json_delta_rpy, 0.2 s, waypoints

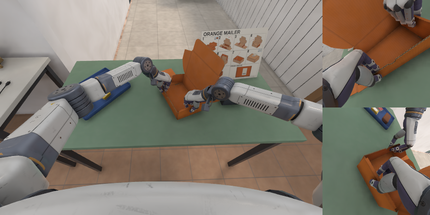R 514 -149 840, -3 -4 -100, 59 81 -5, 0, tips 21 38 124, 16 55 124, 6 45 63, -10 43 55, -22 42 51. L 650 -16 838, 0 0 -100, -36 93 0, 0, tips 14 -34 124, 21 -48 125, 4 -49 125, -13 -47 122, -28 -49 109. Base. Head 0 55. Camera 122 0 1404, 58 0 -82, 0 -100 0

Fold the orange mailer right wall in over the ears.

{"right": {"position": {"x": 0.4, "y": 0.4, "z": -0.7}, "rotation": {"roll": 0.0, "pitch": 0.1, "yaw": 0.3}, "thumb": {"thumb_x": -13.0, "thumb_y": 22.0, "thumb_z": -11.0}, "index": {"index_x": 4.0, "index_y": -25.0, "index_z": -13.0}, "middle": {"middle_x": -0.1, "middle_y": 0.1, "middle_z": 0.0}, "ring": {"ring_x": -0.1, "ring_y": 0.3, "ring_z": -0.3}, "little": {"little_x": 0.4, "little_y": 0.0, "little_z": 0.0}}, "left": {"position": {"x": -3.0, "y": 3.0, "z": 0.0}, "rotation": {"roll": 0.0, "pitch": 0.0, "yaw": 1.5}, "thumb": {"thumb_x": 1.2, "thumb_y": -7.7, "thumb_z": -2.4}, "index": {"index_x": -0.1, "index_y": 2.8, "index_z": -1.4}, "middle": {"middle_x": 0.1, "middle_y": 0.4, "middle_z": -0.7}, "ring": {"ring_x": 0.7, "ring_y": 0.8, "ring_z": -0.2}, "little": {"little_x": 0.1, "little_y": -0.1, "little_z": 0.0}}, "base": {"forward": 0.0, "left": -0.2, "turn_left": 0.1}}
